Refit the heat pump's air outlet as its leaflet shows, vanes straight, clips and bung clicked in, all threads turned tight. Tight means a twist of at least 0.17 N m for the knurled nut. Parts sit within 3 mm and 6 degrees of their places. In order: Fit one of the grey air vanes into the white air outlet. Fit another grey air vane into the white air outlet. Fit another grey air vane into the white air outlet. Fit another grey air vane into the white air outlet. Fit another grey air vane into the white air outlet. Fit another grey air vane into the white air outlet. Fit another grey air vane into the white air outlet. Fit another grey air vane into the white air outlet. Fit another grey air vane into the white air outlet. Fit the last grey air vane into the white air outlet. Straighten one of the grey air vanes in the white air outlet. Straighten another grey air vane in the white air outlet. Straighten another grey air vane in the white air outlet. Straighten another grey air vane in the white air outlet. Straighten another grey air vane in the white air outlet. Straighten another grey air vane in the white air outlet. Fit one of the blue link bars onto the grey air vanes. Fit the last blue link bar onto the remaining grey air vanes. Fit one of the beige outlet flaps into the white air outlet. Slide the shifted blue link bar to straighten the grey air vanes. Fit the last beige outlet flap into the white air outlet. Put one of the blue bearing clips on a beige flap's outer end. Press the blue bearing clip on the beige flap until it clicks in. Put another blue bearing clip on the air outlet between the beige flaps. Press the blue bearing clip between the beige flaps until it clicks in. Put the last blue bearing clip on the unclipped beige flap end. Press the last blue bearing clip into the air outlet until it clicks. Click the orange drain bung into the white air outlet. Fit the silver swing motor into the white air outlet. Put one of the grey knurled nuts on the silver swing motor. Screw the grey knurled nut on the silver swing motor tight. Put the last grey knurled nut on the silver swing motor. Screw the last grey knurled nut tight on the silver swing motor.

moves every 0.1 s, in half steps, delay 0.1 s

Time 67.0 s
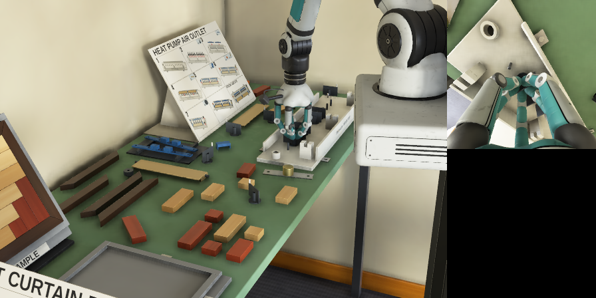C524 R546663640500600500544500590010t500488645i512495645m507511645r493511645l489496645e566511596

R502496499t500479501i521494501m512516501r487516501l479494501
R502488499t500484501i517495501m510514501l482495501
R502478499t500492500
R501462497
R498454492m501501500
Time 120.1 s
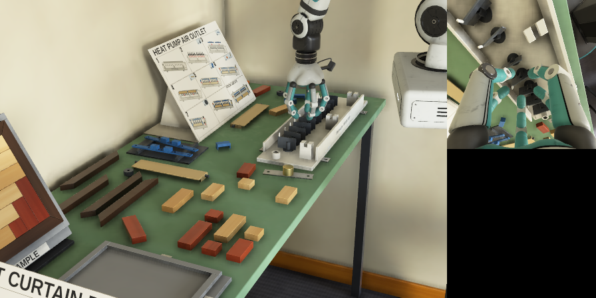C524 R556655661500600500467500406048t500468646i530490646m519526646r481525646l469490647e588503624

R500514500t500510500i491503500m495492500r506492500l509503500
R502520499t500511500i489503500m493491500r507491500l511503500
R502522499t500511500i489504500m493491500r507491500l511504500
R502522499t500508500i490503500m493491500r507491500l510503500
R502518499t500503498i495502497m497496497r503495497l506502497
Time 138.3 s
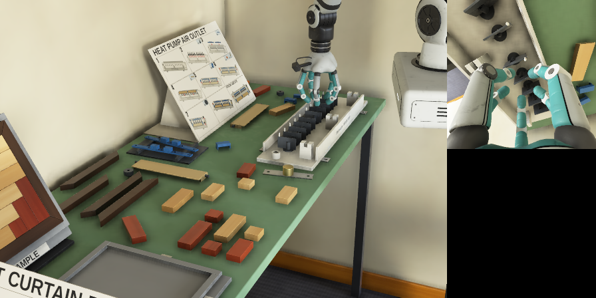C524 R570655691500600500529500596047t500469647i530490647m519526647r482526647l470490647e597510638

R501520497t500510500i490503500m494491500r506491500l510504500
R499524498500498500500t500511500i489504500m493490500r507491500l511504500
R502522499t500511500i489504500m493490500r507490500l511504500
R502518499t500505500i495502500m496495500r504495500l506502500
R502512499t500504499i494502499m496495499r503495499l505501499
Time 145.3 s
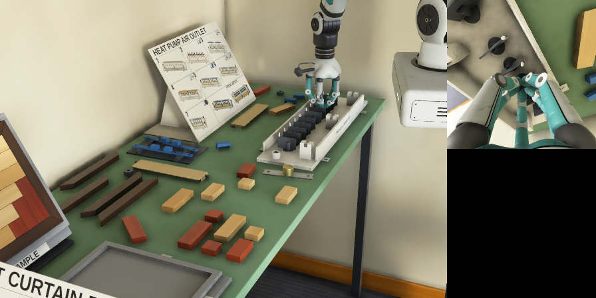C524 R575663700500600500542500591010t500488645i512495645m507511646r493512646l489496645e598517646

R501498497500502500500
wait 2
Rt500499500i501501500m500498499r500499499l499500500
Rt500490501i509498501m505506500r494506500l491497501
Rt500481502i518495502m511514501r489514501l482494502
R502494499t500479501i520494501m512516500r487515501l480494501
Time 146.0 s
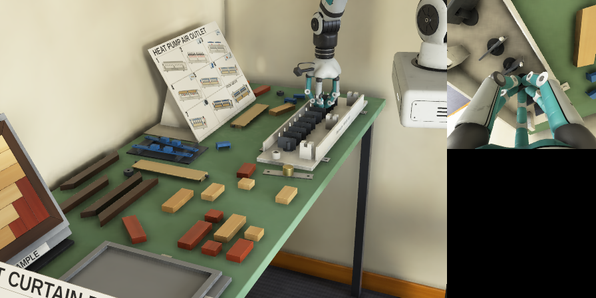C524 R575663700500600500543500590025t500479646i519494646m511516646r488517646l481494646e598517646

R502486499m509512501r491512501
R501476497t500490500l492498500
R497462495t500492501m502503500
R491452492
R470466480t500500501
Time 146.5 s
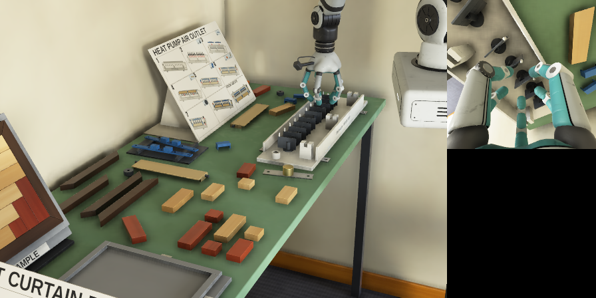C524 R574656700500600500543500590055t500463646i533489646m520528647r480528647l467489646e599514643

R445484464t500502500
R416494449
R393498436
R384500428
R383498426
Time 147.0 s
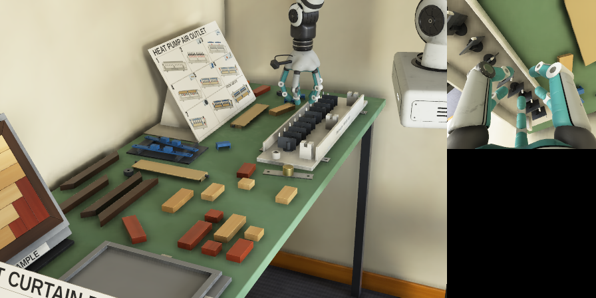C524 R553653688500600500543499590054t500465647i533489646m520528646r479528647l467489646e591511636

R383496426
R382498429
R382498429498498501500
R382498429
R383498426
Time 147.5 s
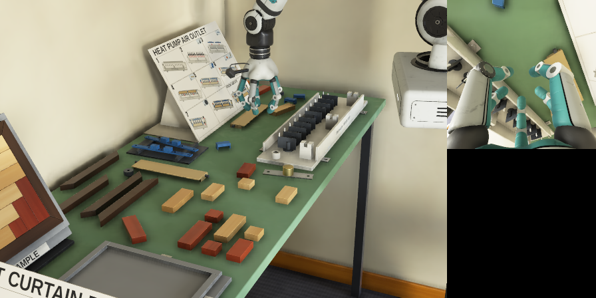C524 R521653668501600500542499591054t500465647i533489646m520528646r479528647l467489646e575514626

R383500426
R382498429
R382498429
R384498428
R384498428501498502500
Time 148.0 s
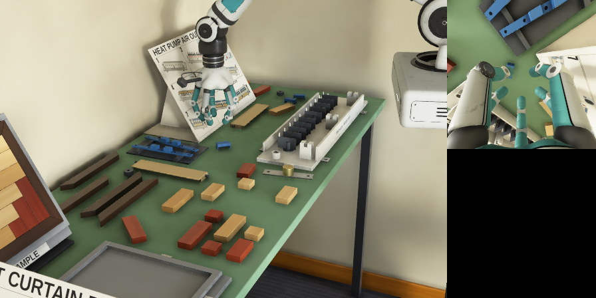C524 R485653647501600500542500591054t500465647i533489646m520528646r479528647l467489646e557526614

R386498431
R392504435
R413520448
R441534464
R471534482
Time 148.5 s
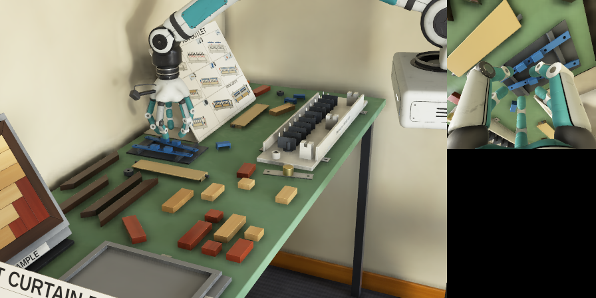C524 R461656632501600501542499591054t500465647i533489646m520528646r479528647l467489646e546540607

R492526493
R500512500
hold
hold
hold
hold
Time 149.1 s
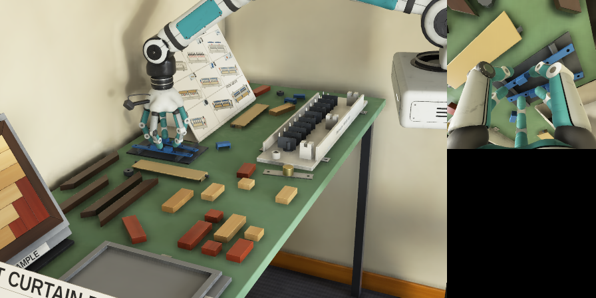C524 R458661630500600501542499591054t500465647i533489646m520528646r479528647l467489646e543547606

R504498503
R505498504
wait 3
Rt500504502i505498501m498498501r502498501l495498501
hold
Ri505499501m498498501r502498501l495498501
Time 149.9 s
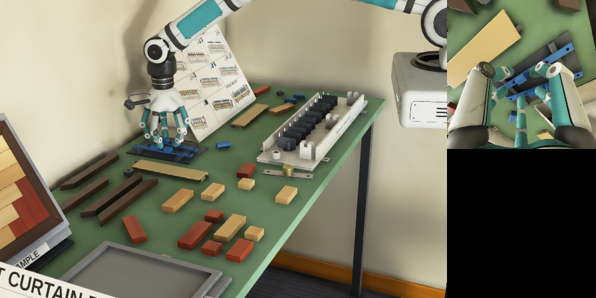C524 R458661631500600501542499591052t500466648i535488647m520528647r480528647l465489647e543547606

Rt500507499i505499500m499497500r502497500l495499500
Rt500508499i504499500m498497500r502497500l496499500
Rt500508499i504499500m498497500r502496500l496499500
Rt500505499i505498500m498497500r502496499l495498500
Rt500502499i505498500m498497499r503496499
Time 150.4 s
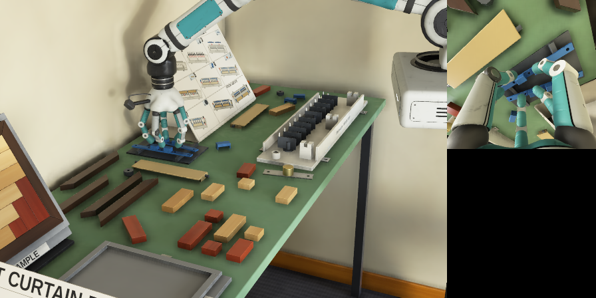C524 R458661631500600501542499591040t500475647i541487647m518524647r483524648l459487647e543547606

Ri505498500m497496499l495498500
Ri505499500l495498500
Ri505499500r501499500l495499500
Ri505499500l495499500
Ri504498500l496499500
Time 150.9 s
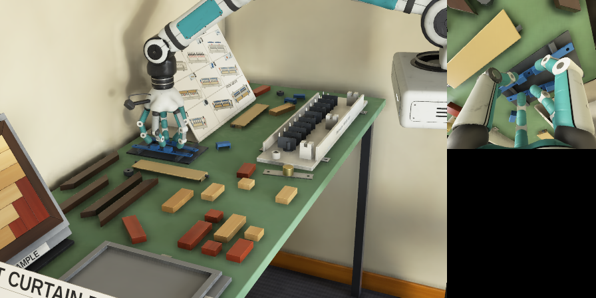C524 R458661631500600501542499591032t500478647i548485647m514520646r485520647l452484647e543547606

R503500501i504498499l496498499
R504504503498500501500i503499499l496498499
R504510503
R504516503
R503518501
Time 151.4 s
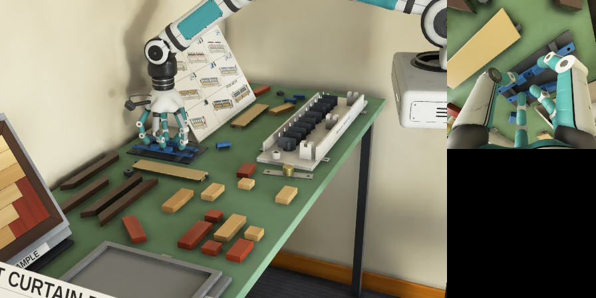C524 R458663631500600500542500591032t500478647i554483646m514520646r486520647l446482646e543548607

R503518501
R502514499
R502508499
hold
R503500501
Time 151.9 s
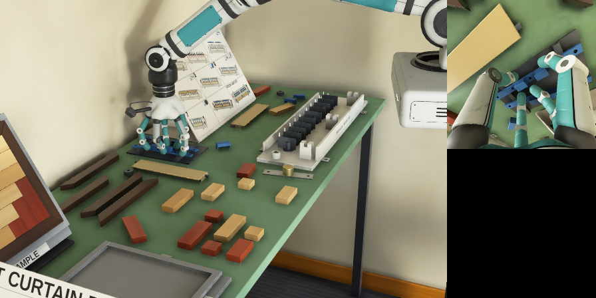C524 R458667631500600500542500591032t500478647i554483646m514520646r486520647l445482646e542551607

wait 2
R503498501t500504500m498498500r502498500
hold
Rt500504500m498498500r501498500
Rt500504500m499497500r501497500
Rt500504500m499497500r501497500
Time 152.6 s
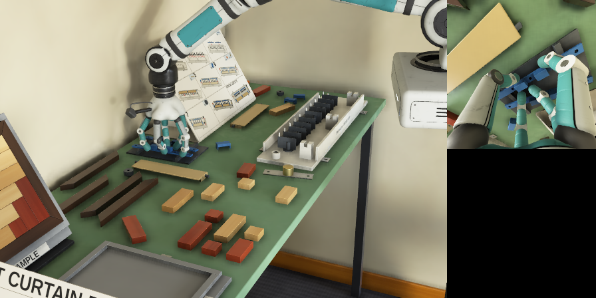C524 R459667631500600500542500591025t500482647i554483646m512518646r487518647l445482646e542551607

Rt500504500m499498500r502498500
Rt500504500m498498500r502498500
Rt500504500m498498500r502498500
Rt500504500m498498500r502498500
Rt500505499m498498500r502498500
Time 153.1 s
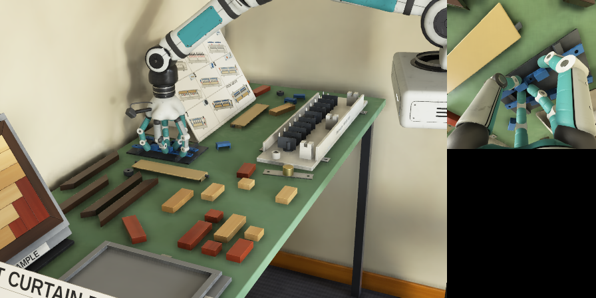C524 R459667631500600500542500591017t500487647i554483646m511515647r489515647l445482646e542551607

Rt500505499r501497500
Rt500505499m499497500
R503498501t500505499
R503492501t500506498m500496500r500496500
R508480502500498500500t500508497m501496500
R526456509500488500500
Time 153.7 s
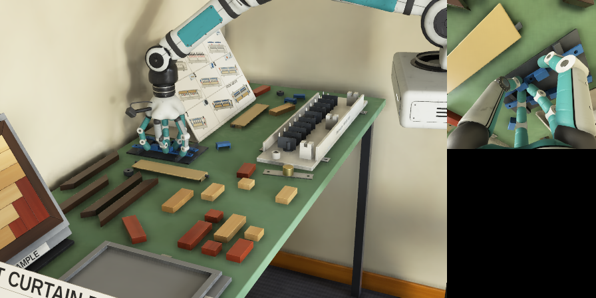C524 R459666631500600500541500591016t500489649i554483646m511515649r489515649l445482646e543549607

R550434515500476500500
R584430526500460500500
R609438535500446500500
R625462538500440500500
R627484538500436500500
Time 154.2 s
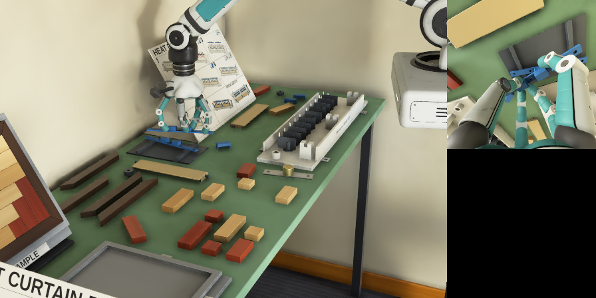C524 R475652636499600500514500599016t500490649i554483646m511516650r489516650l446482646e553528609

R630496539501436497500
R630498539501436497500
R630498539500436500500
R630498539500434500500
R630498539502434499500
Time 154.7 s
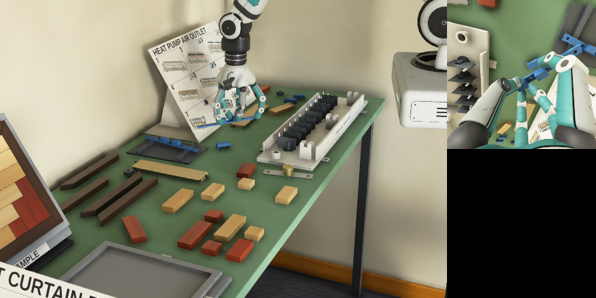C524 R510651647498600500456499590016t500490649i554483646m511516650r489516650l445482646e569511614

R627498538502436499500
R619498536502440499500
R603500532502448499500
R572504521502464499500
R541510511501478497500
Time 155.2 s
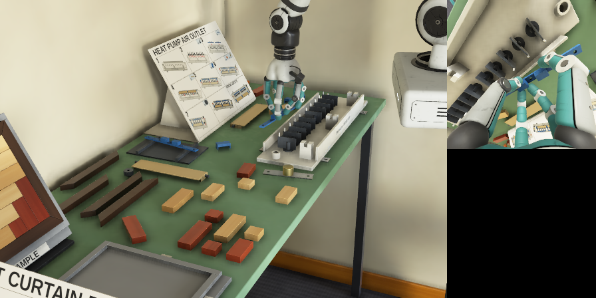C524 R544651657498600500413498549016t500490649i554483646m511516650r489516650l445482646e586502620

R517512506
R505512502
R502508499
hold
hold
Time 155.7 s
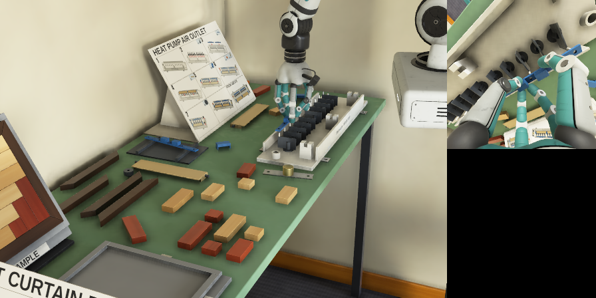C524 R547654658499600500410499544016t500490649i554483646m511516650r489516650l445482646e585504621

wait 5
R502500499
R502504499
R502506499497498499500
R500506500
R500506500497500499500
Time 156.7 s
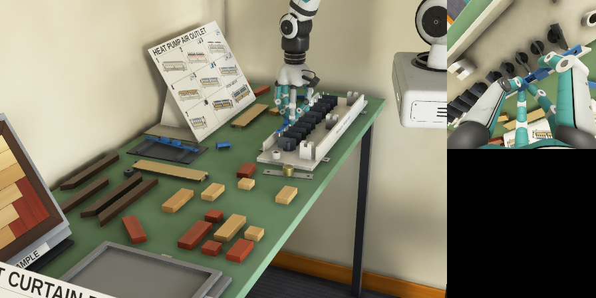C524 R547655658499600499410500543016t500490649i554483646m511516650r489516650l445482646e585505622

R502508499
R502508499
R502508499
R502508499
R502508499
